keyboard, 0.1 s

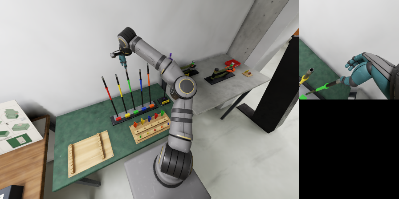R -150 382 594, 0 100 0, -44 0 90, 27, tips 13 20 104, 20 59 105, 5 60 105. Base. Camera 825, 0 76 65, 100 0 0

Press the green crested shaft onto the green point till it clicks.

> d3 s2
